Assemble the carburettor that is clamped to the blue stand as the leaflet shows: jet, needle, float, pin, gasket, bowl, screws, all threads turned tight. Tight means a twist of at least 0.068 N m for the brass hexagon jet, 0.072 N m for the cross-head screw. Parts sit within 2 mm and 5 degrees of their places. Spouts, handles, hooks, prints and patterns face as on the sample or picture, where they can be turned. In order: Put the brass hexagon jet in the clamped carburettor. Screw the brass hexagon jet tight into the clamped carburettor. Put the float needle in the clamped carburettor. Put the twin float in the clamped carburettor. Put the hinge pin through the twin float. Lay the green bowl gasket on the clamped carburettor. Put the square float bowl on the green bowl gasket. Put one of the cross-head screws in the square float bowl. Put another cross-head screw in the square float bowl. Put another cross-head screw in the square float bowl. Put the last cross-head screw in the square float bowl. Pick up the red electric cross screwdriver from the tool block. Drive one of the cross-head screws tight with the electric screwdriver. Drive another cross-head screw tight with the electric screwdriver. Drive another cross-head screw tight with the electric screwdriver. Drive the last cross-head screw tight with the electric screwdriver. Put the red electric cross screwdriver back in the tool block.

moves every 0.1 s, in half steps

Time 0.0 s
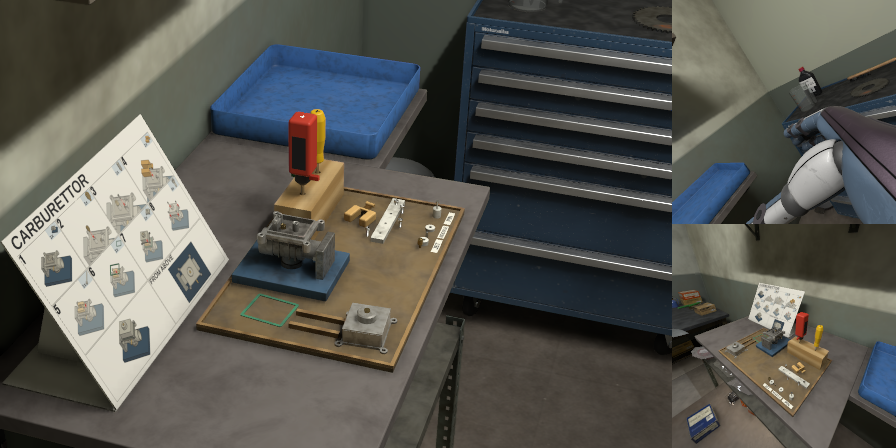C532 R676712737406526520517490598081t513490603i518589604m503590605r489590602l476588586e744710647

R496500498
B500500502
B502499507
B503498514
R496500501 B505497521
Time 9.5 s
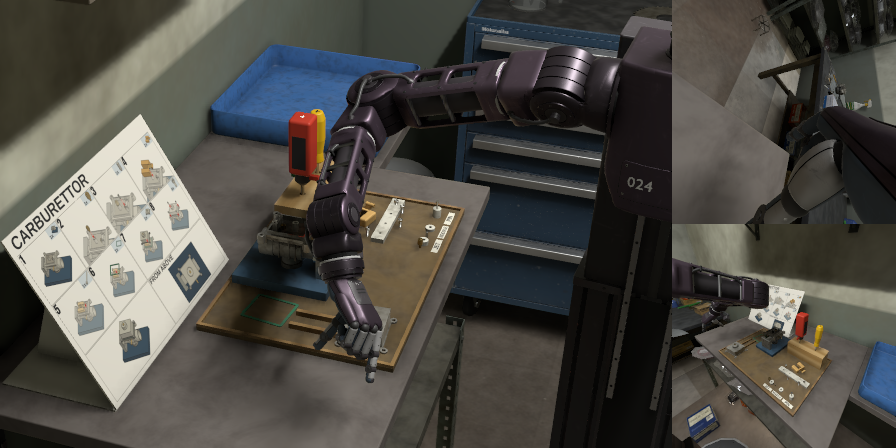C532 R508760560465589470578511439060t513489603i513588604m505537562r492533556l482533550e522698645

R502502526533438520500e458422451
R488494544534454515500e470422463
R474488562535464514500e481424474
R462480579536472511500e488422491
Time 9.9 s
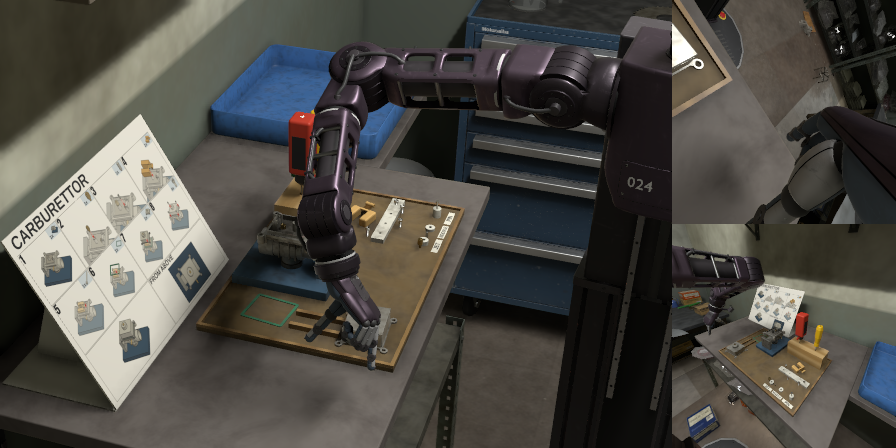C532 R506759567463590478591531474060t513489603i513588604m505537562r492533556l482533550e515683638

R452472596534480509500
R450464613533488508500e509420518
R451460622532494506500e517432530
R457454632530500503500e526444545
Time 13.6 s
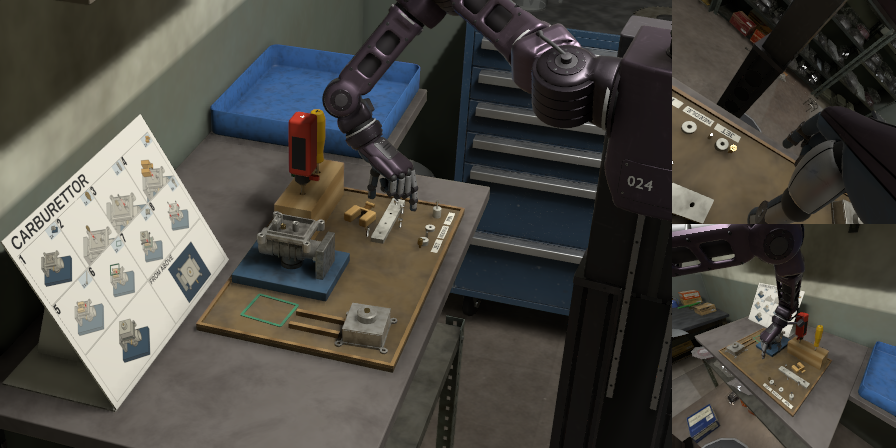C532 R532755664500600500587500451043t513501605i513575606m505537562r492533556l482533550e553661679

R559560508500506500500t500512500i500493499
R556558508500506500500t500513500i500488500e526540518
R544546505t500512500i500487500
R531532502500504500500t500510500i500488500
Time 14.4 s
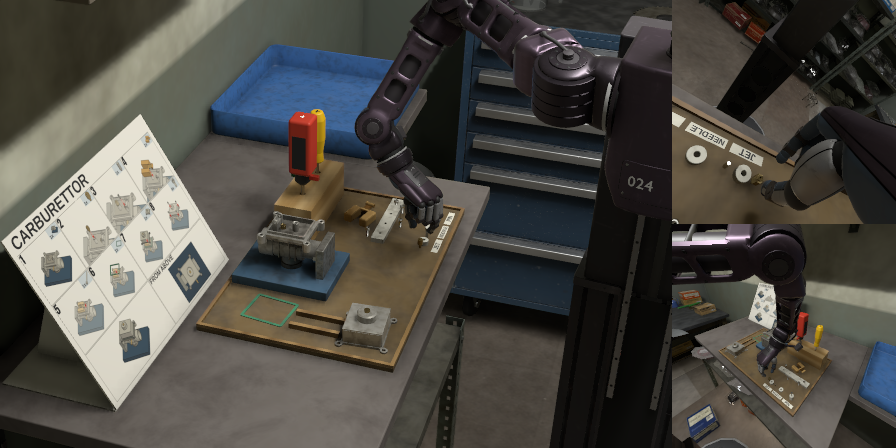C532 R544768666500600499585500447012t513522605i513555605m505537562r492533556l482533550e558669682

Rt501512496i502488496m500500498r500501498l500500498
R500506497t500506498i501494498m500500499r500500499l501500500
R500520497t501514496i502487496m500500498r500500498l501500498
R500530497503498500500t499498501i499503501m500500501r500500501l500500501
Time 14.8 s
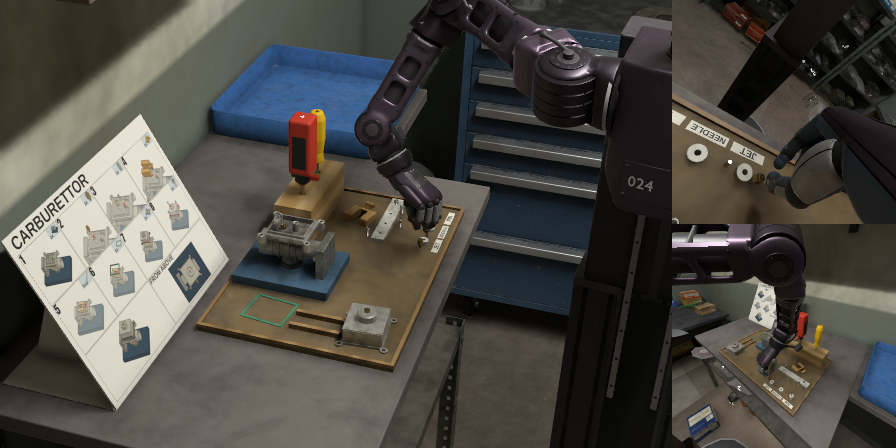C532 R544769666500600499585499447000t513530602i514547603m505537561r492534555l482533549e557670682

R500530500t501508498i501493498m500500499r500500499l500500499
R502526499t499492503i498510503m500500502r500500501l500500501
R500522497
R502518496t499491503
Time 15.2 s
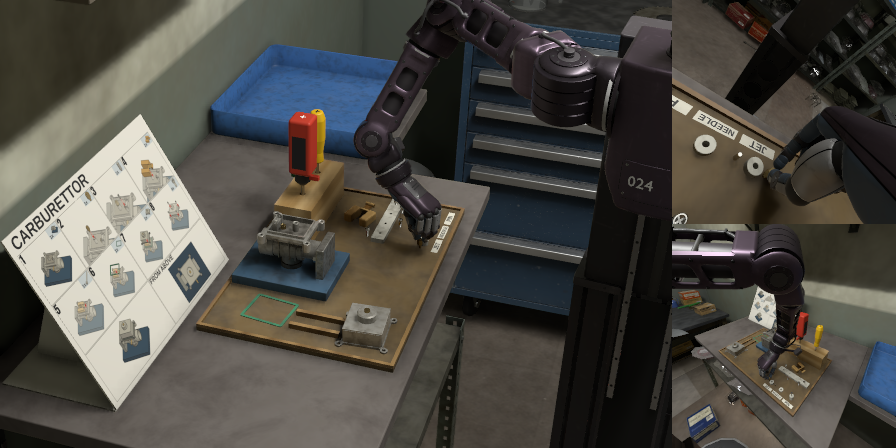C532 R544774666500600501585500447001t512530603i513550605m505537562r492534555l482533549e556674682

Rt500493502
Rt501499500
R502498499t501501500
hold
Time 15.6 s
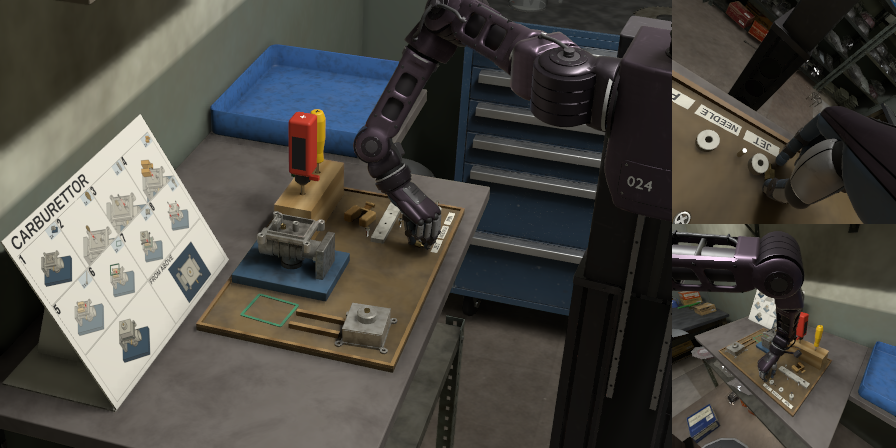C532 R544777666500600500585500447009t512524605i513553605m505537563r492534555l482533550e556676682

hold
hold
hold
hold
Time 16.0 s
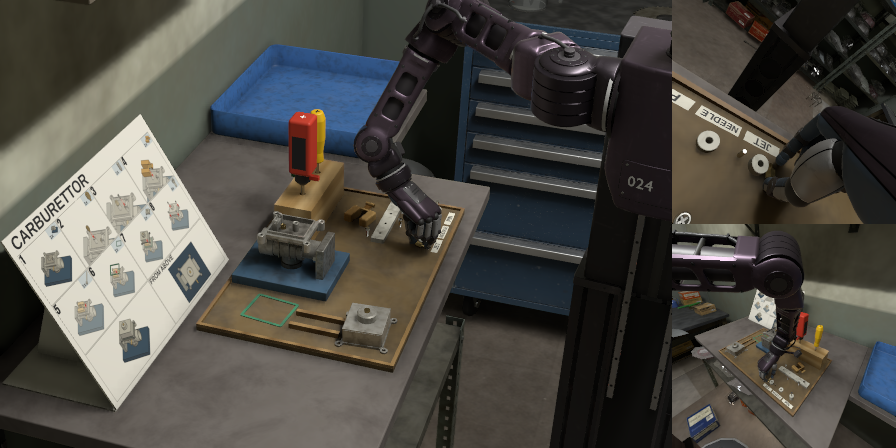C532 R544776666500600500585500447008t513525605i513553605m505537563r492534555l482533550e556676682

hold
hold
Rt500506499i501495500
hold
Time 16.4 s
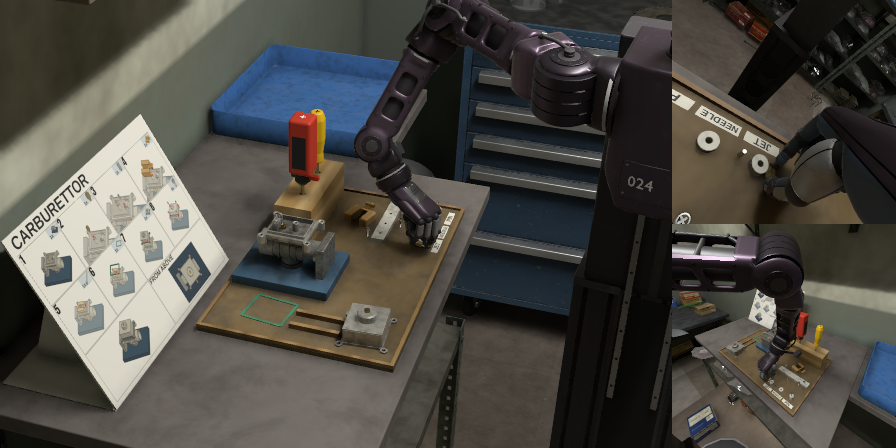C532 R544776666500600500585500447007t513525605i513553605m505537563r492534555l482533550e556676682

Rt500506500i501495500
Rt500504500i500495500
Rt500502499i500497499
Rt500504498i500495498m500500497r500501498l500500499
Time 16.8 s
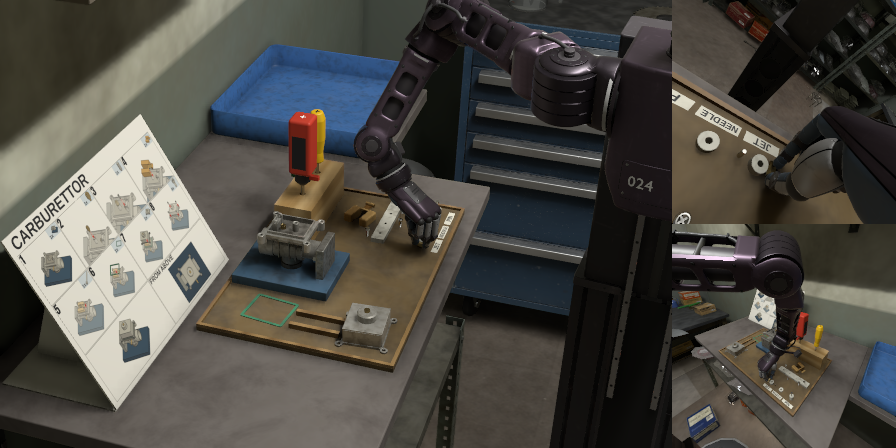C532 R544776666500600500585500447001t513530605i513549606m505537563r492534555l482533550e556676682

Rt500506498i501494498r500500497l500500498
Rt500507498i501493498
Rm500500497r500500498l501500498
Rr500500498l501501498
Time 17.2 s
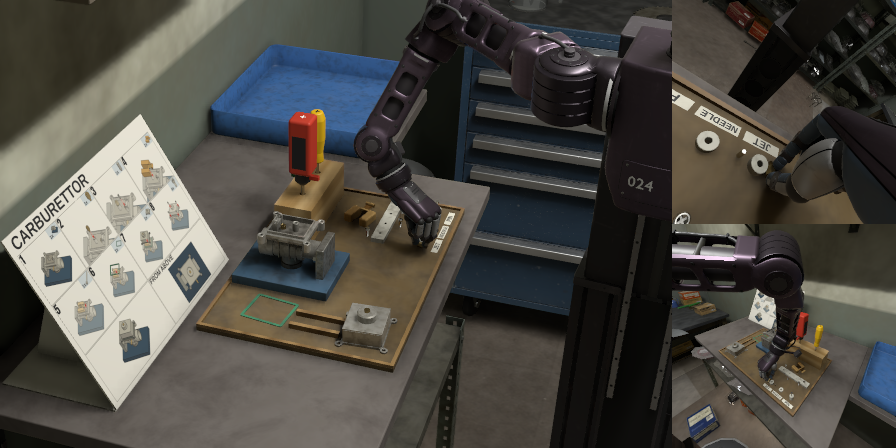C532 R544776666500600500585500447000t512530604i513547605m505537560r492534553l482533548e556676682

Rt501507498m500500497
Rt501505499i501496499l500500499
Rt500501500i500499500m500500501r500500501l500499501
Rt500498500i500503500
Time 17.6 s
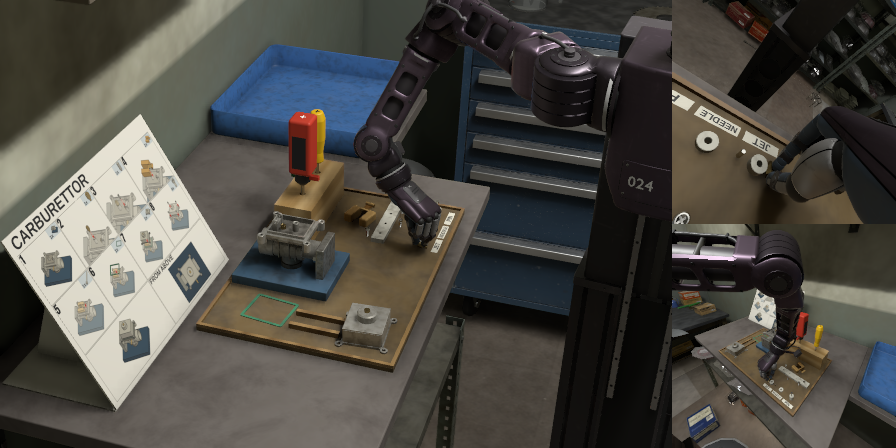C532 R544776666500600500585500447000t512531604i514545605m505537557r492534551l482533546e556676682

Rt500496500i499505500
Rt500495500i499507500
Rt500494500i499509501m500500502r500500502l500500501
Rt500497500
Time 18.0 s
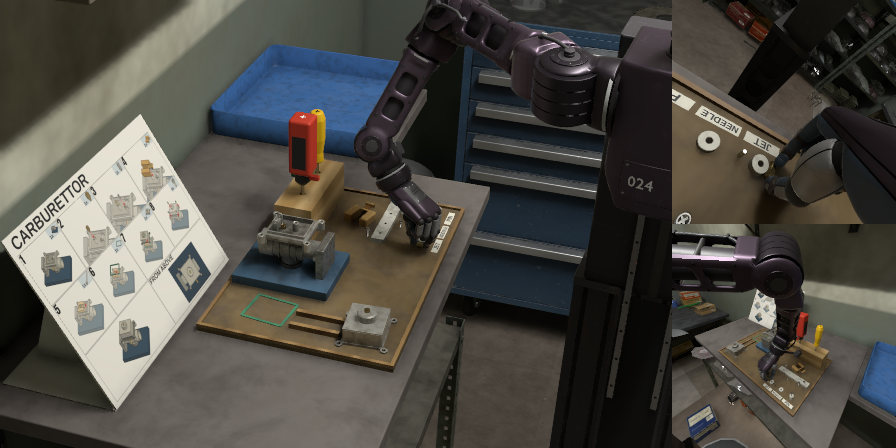C532 R544776666500600500585500447005t512526604i513550605m505537559r492534552l482533547e556676682

Ri500503500m500500502l500500501
Rm500500502r500500502l500500501
Rl500500501
Rl500500501
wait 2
R500490497l501500501
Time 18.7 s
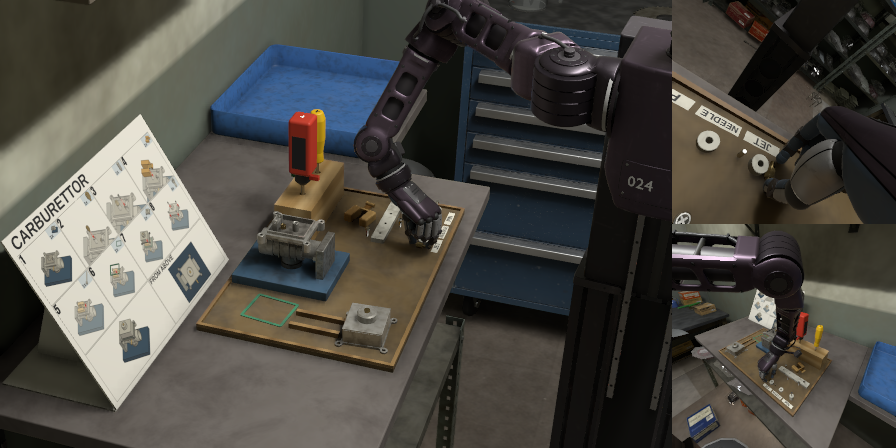C532 R544776666500600500585500447009t512524604i513555605m505537562r492534555l482532549e556676682

R500482497
R502480499500496500500
R503486498498492501500
R502492496498488501500
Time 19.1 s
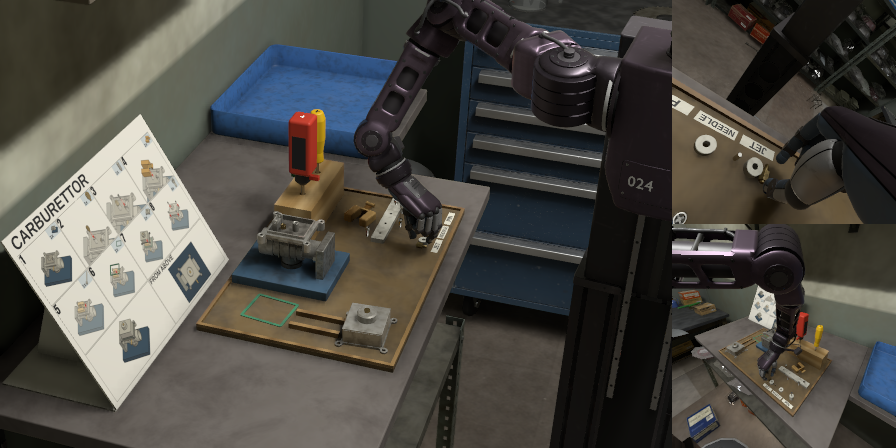C532 R544773666500600500586500449009t512524604i513555605m505537562r492534555l482532550e556673682

R502494496500486500500
R502496496500484500500
R502496496500486500500
R502494496500486500500
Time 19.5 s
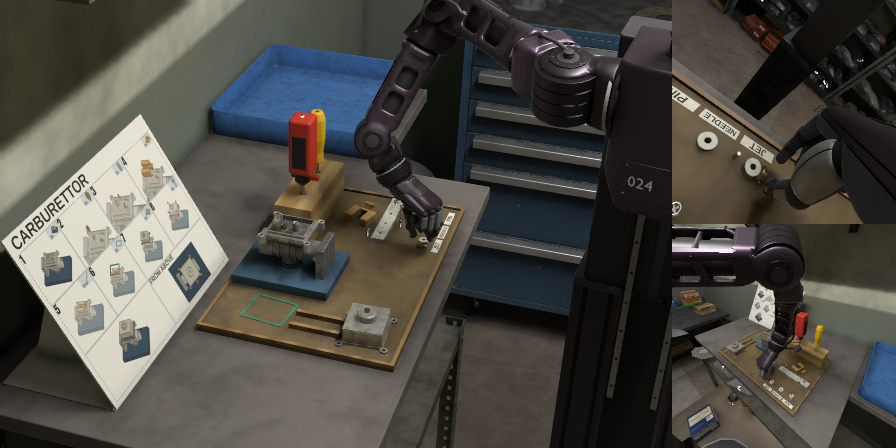C532 R544773666500600499591500458009t512524604i513555605m505537562r492534556l482532550e555672681

R502494496500486500500
R502494496500486500500
R500496497500488500500
hold
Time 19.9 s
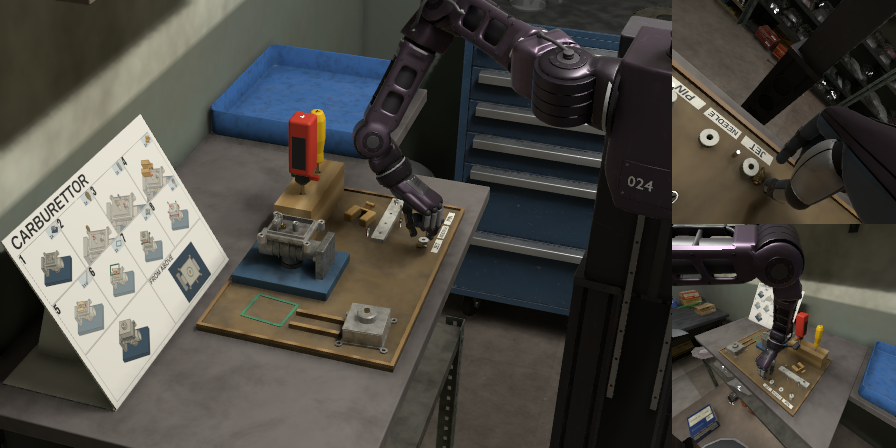C532 R545772666500600499594500466009t512524604i513555605m505537562r492534556l482532550e553671681

hold
hold
Rt500499501i499502501
Rt500492502i499510502
Rt500480502i499522502
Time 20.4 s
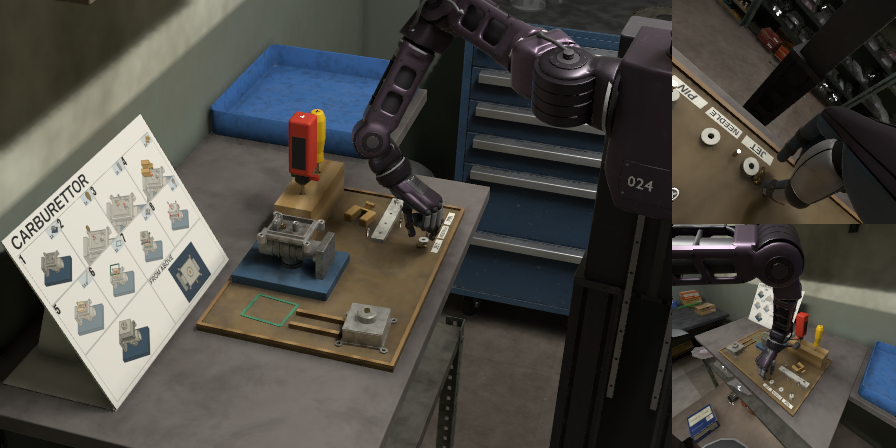C532 R544772666500600499595500467013t512522605i512558606m505537562r492534556l482532550e553671681

Rt500471499i500529498
Rt501473497i501524496
hold
hold
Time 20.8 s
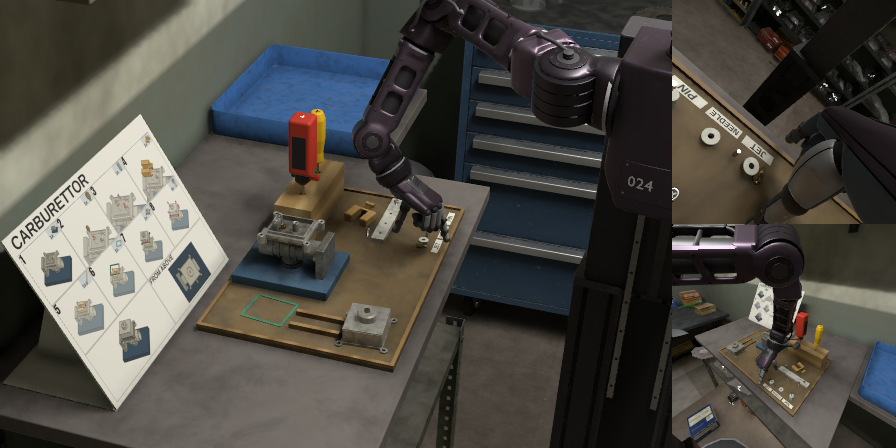C532 R544772666500600499594500467056t513492604i513585605m505537562r492534556l482532550e553671681

Rt500497499
hold
Rt500508501i500493498
Rt500513497i500488491
Rt500515491i500488490
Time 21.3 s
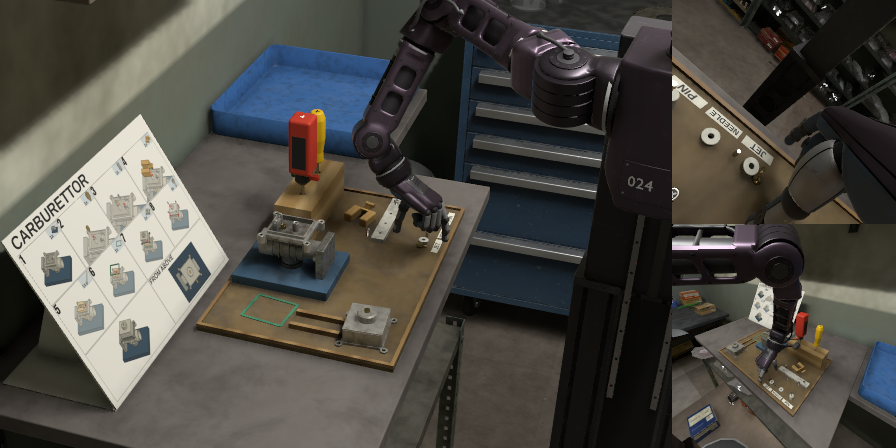C532 R544772666500600499594500467048t513497604i513578604m505537562r492534556l482532550e553671681

Rt500512487i500490488
Rt500510489i500490493
Rt501511494i501489496
Rt501511498i501491499
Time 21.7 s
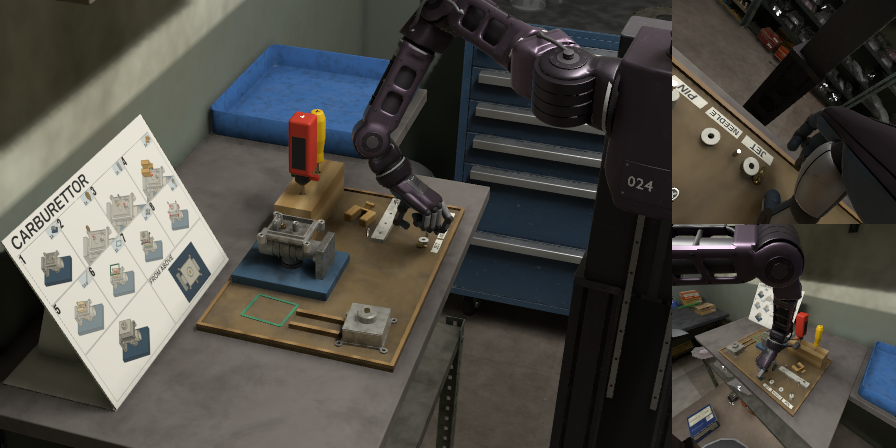C532 R544772666500600499594500467026t513512591i513564591m505537562r492534556l482532550e553671681

Rt500506499i500496499r500500499l500500499
Rt500502499i500498500r499500500l500501500
Rr499500500
Rt500501500r500500501
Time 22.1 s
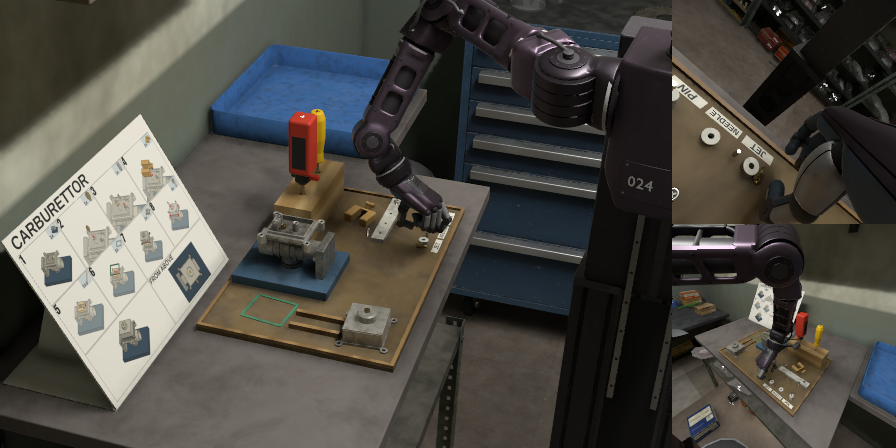C532 R544772666500600499594500467018t514518590i514560591m505537562r491534555l482533550e553671681

Rt499500500i500497500
Rt500507498i501491497m500500498r500500498l500500498
Rt500503499i500497499m500499500r500500499l500499500
Rt501500501i500503501
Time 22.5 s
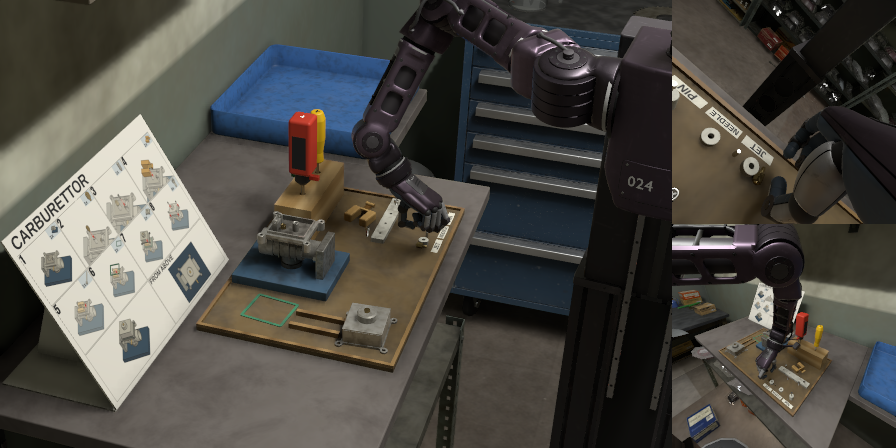C532 R544772666500600499594500467011t514522589i515554590m505537561r491534555l482533549e553671681

Rm500500501r500500501
Rm500500501
hold
hold
R502510496
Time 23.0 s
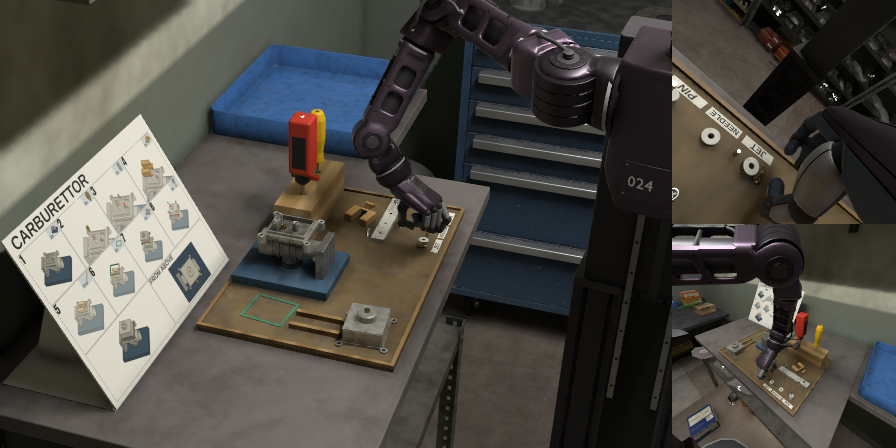C532 R544772666500600499594500467016t514520591i514559592m505536562r492533555l482532550e553671681

R503522498
R503530498500502500500
R503528498
R502526496501502502500e511532504
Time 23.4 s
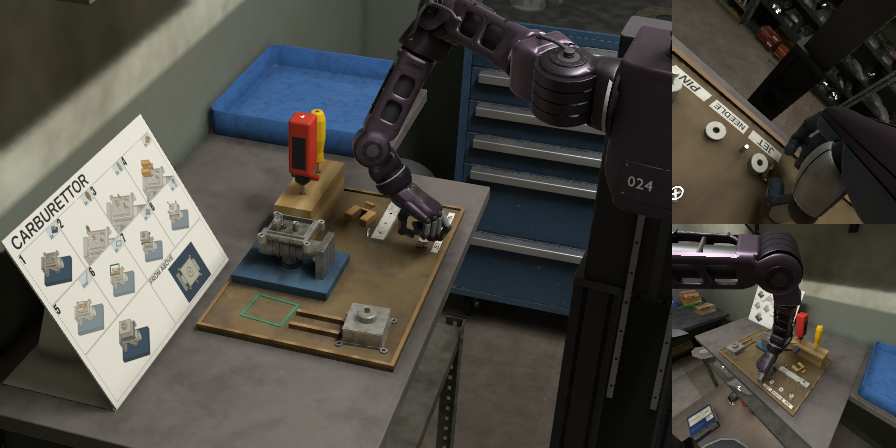C532 R545777666500600499594500466016t514520591i514559592m505536562r492533555l482532550e552675680

R503526498e526546511
R503524498e535546514
R505518496e523536508
R502508496e510518503
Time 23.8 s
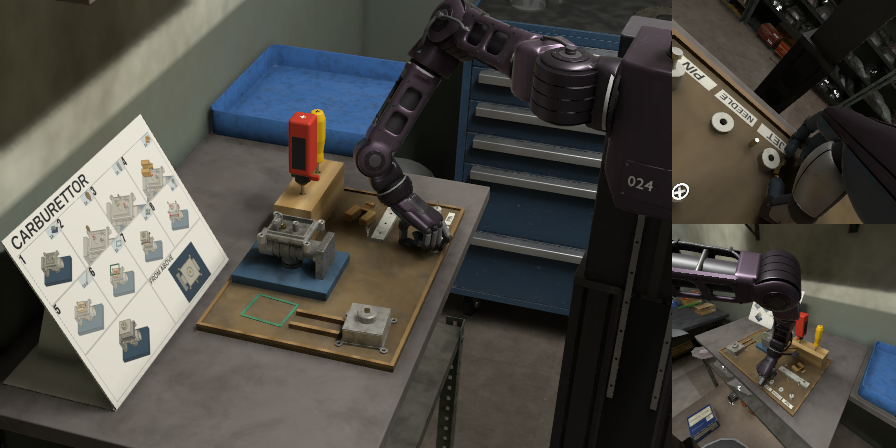C532 R545781666499600499594500466016t514520591i514559591m505536562r492533555l482532550e558683682

R500504497502500499500
Ri499501501
hold
hold
Rt500505500i500496501
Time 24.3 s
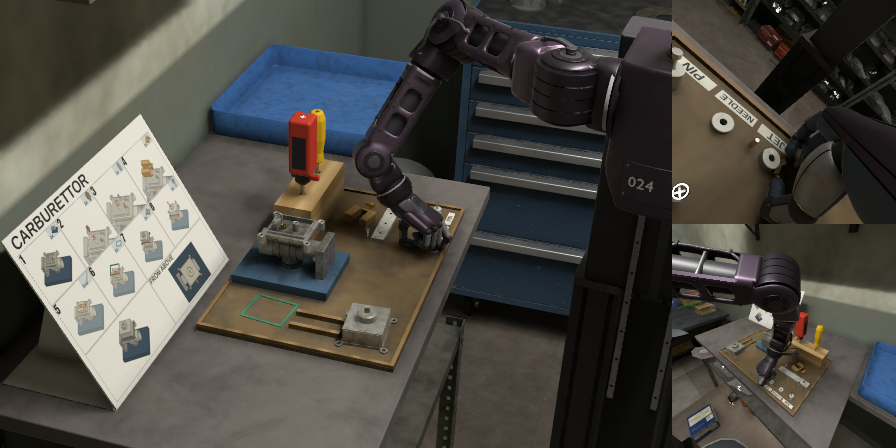C532 R545781666500600500594500466015t514520590i514559591m505536562r492533555l482532550e558684682

hold
hold
Ri501495500
hold
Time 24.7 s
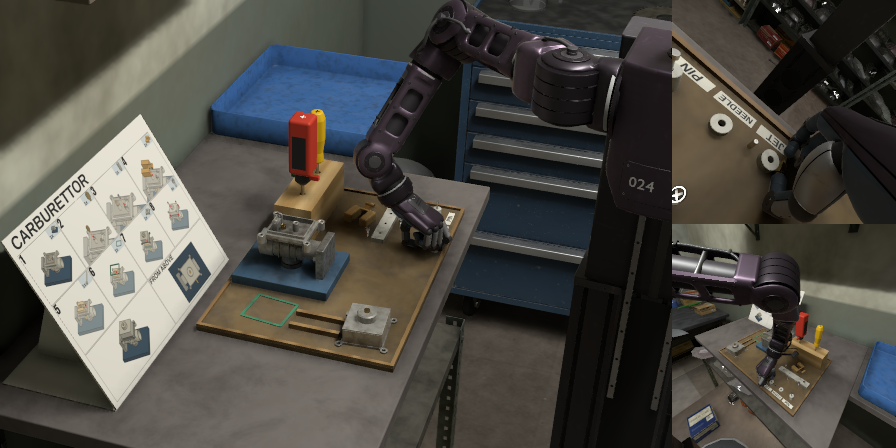C532 R546781666501600500594499466009t514524590i514556591m505536562r492533555l482532550e558684682

Rt500497500i500496500
Rt500496500i500496501
Ri500496501
Ri500496501
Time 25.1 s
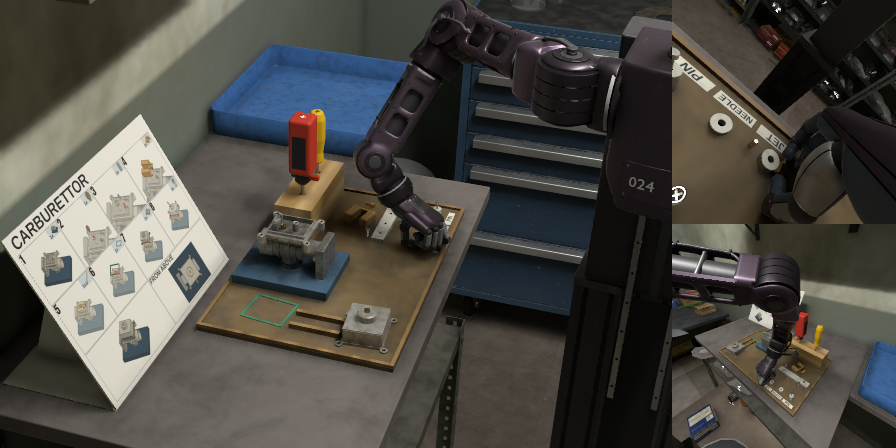C532 R546781666500600500594500466010t514522590i515553591m505536562r492533555l482532550e558684682

Ri500496501
Ri500496500
Ri500496500
Rt500502500i500499500
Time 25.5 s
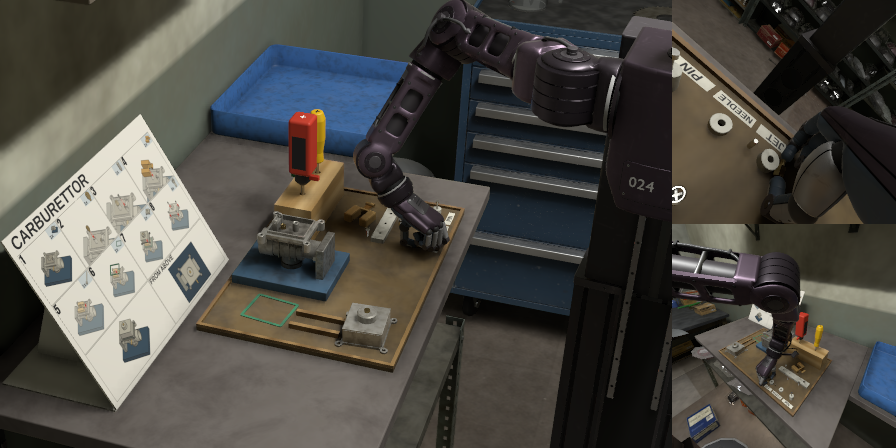C532 R546781666500600500594500466010t514521590i515550591m505536562r492533555l482532550e558684682

Rt500503500i500499500m500500498r500500498l500501498
Rm500500497l501500498
Ri500498500r500500497l501500498
Rm500500497l500500498
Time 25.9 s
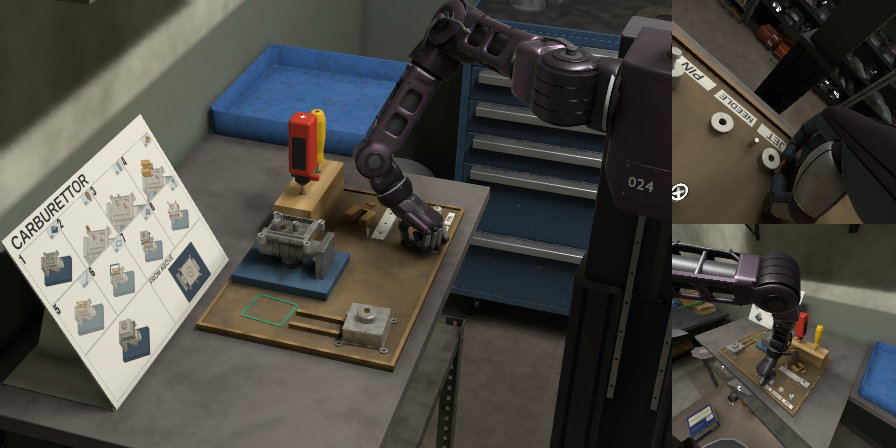C532 R545781666500600500594500466008t514523590i515551591m506536560r492533554l482533548e558684682

Ri500497500
hold
Rr500501499l500501499
hold
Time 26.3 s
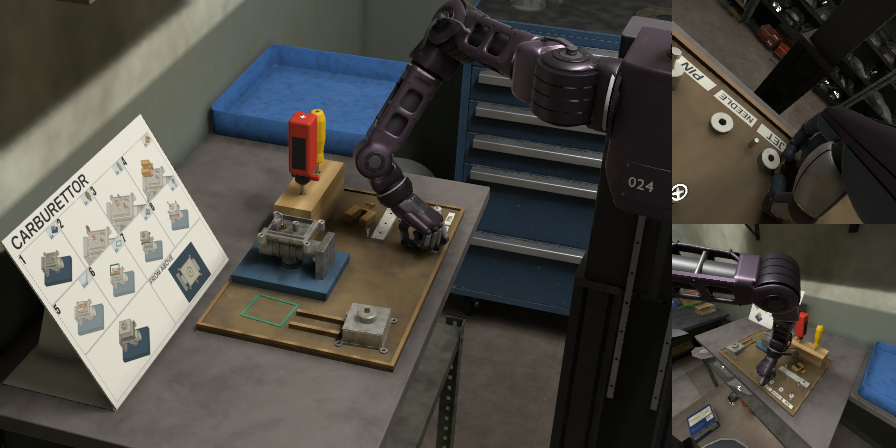C532 R545781666500600500594500466008t514523590i515551591m506536558r492534552l482533547e558684682

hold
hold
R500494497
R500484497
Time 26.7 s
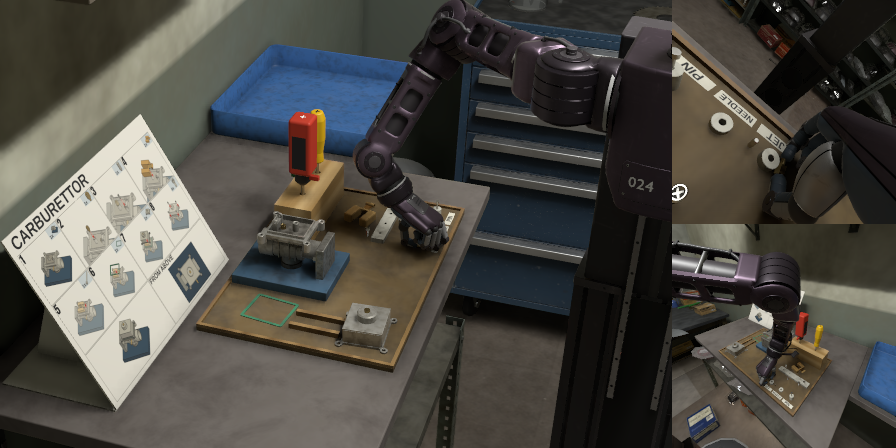C532 R545781666500600500594500466008t514523590i515551591m506536558r492534551l482534546e558683682

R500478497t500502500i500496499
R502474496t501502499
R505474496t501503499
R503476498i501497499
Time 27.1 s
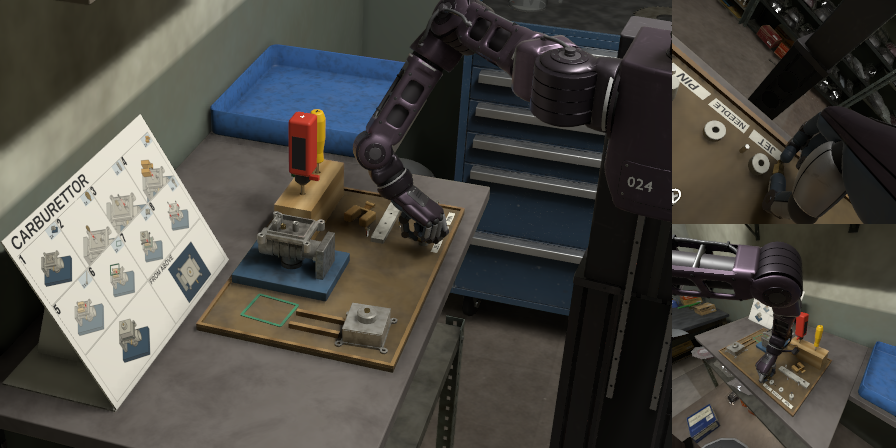C532 R545777666500600500594500466006t515524590i515549592m506536558r492534551l482534546e559679683

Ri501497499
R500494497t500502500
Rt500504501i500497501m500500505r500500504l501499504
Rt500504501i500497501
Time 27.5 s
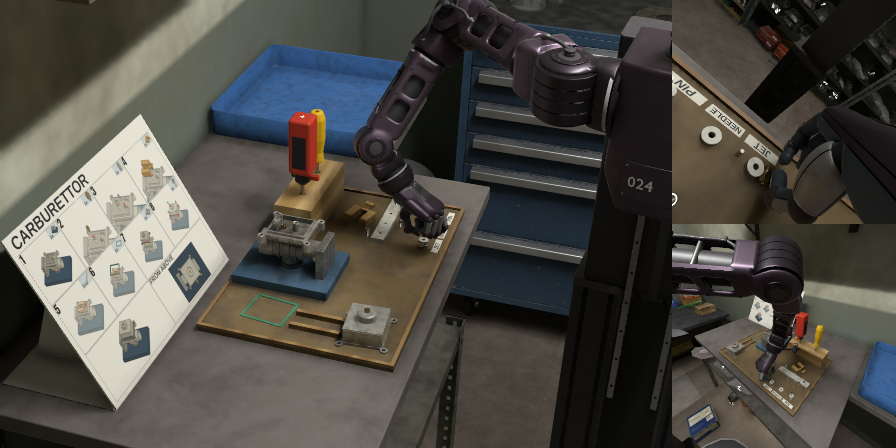C532 R546775666500600500594500466002t515527590i516546591m506536558r492534551l482534546e559678683

Rt500505500i500496500
Rt499500500i500501500r500500501l500500501
R500500497500498500500t499489500i498516500
R500502497500494500500i498516500
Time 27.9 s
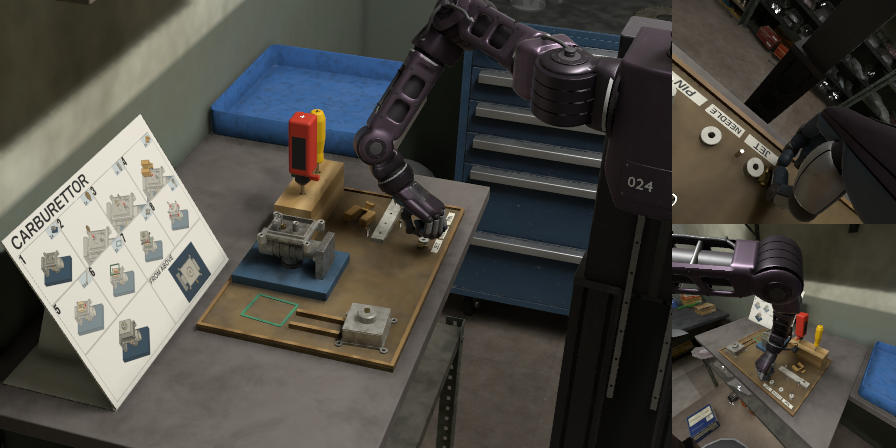C532 R546775666500600500594500466001t514528591i516547592m506536563r492534555l482533550e559678683

R502504499500492500500
R502504499500492500500
R500502497500492500500
R500502497500492500500
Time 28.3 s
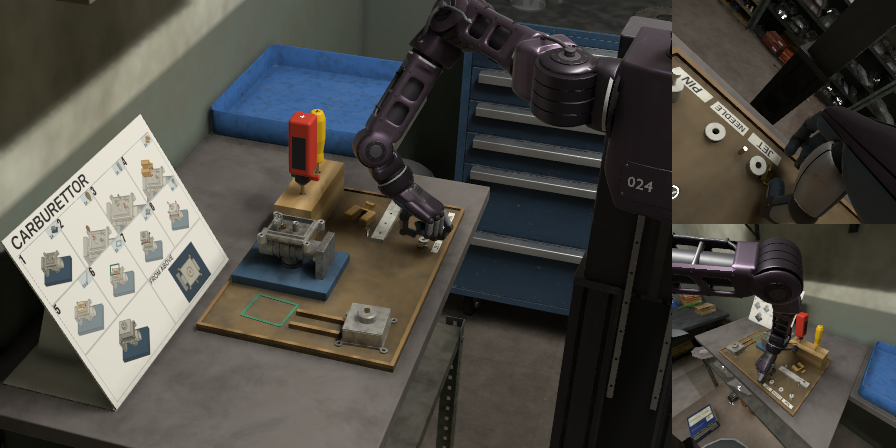C532 R546776666500600500596500471016t514520591i514559591m506536563r492534555l482533550e558678683

R502504499500492500500
R502504499501492502500
R502504499501492502500
R500502497500492500500
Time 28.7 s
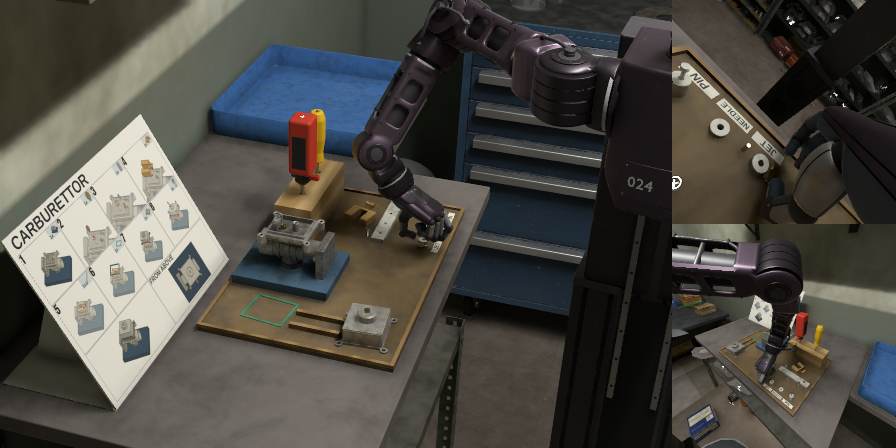C532 R546777666500600500597500477016t514519591i514559591m506536563r492534555l482533550e557679682

R499504498500492500500
R499504498500492500500
R502502499500494500500
hold
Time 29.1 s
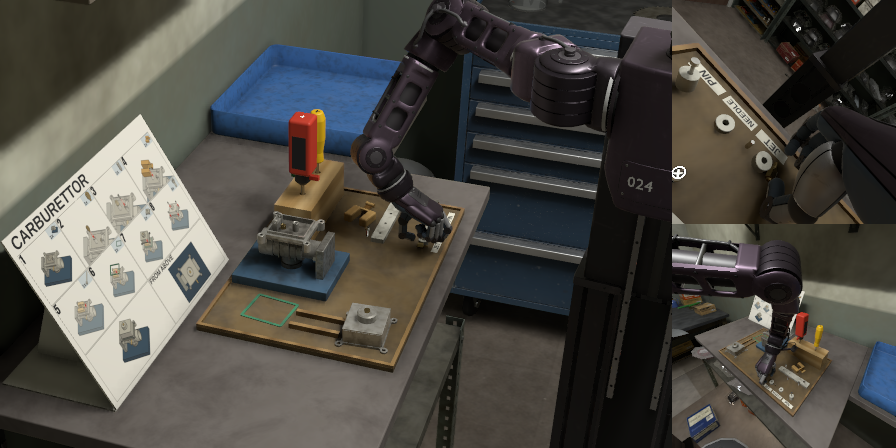C532 R545777666500600500598500481016t514519591i514559591m506536563r492534555l482533550e556679682

hold
hold
R500506497
R500514497
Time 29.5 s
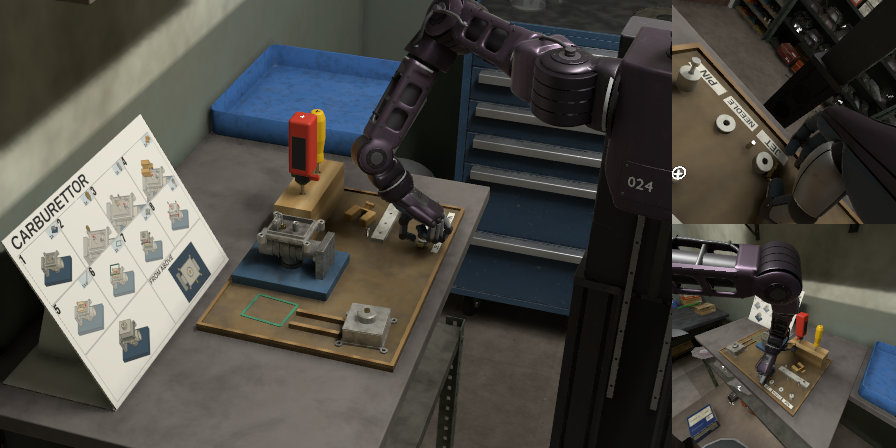C532 R545778666500600499598500482016t514519591i514559591m506536563r492534555l482533550e556679682

R499518496
R500516497
R500510497
hold
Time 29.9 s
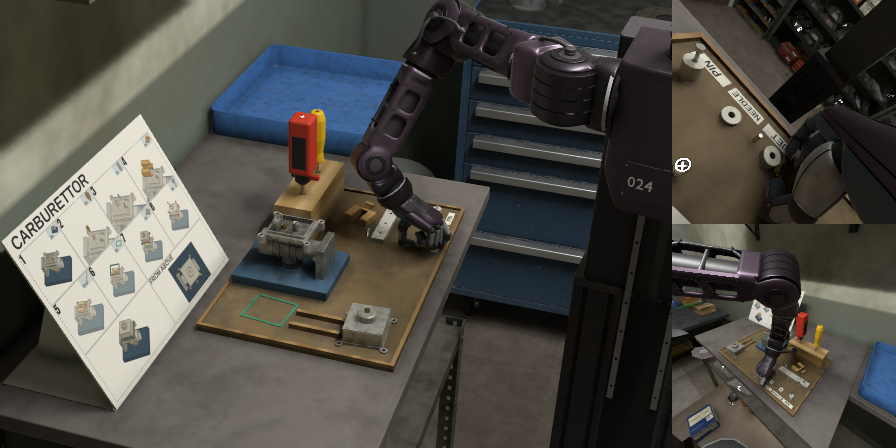C532 R545781666500600499598500482016t514519591i514559591m506536563r492534555l482533550e555682681

hold
hold
Rt501505500i501495500
hold
Ri500495500
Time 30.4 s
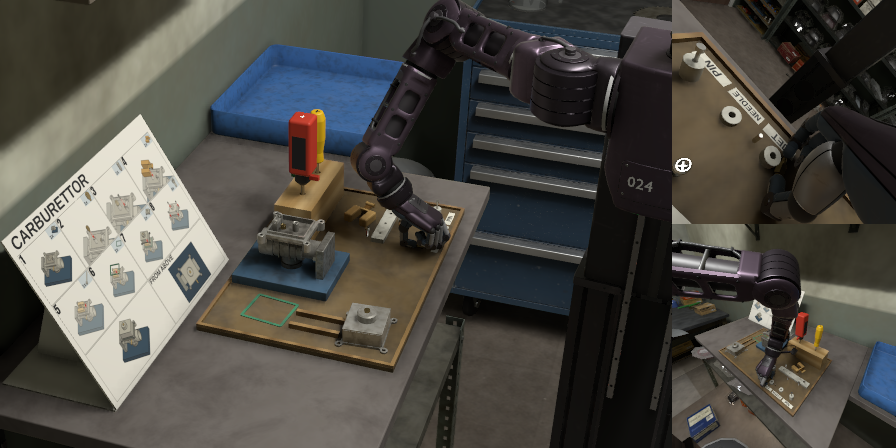C532 R545781666500600499598500482010t515523591i515555591m506536563r492534555l482533550e555682681

Rt500502500i500495500
Rt500501500i500495500
Rt499498500i500495500
Rt500500499i500499499m500500499
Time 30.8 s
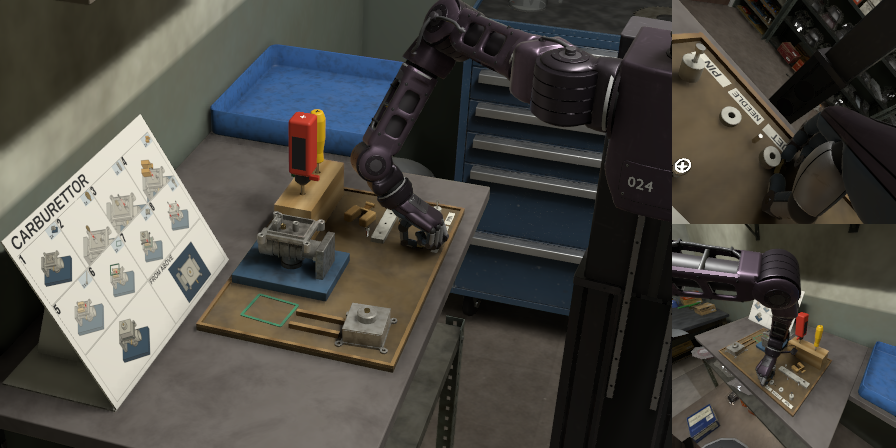C532 R545781666500600499598500482008t514523591i515551592m506536563r492534555l482533550e555682681

Rm500500498r500500498l500500498
Rt501504499i501498499m500500497
Ri500497499m500500497r500500497
Rl501500498
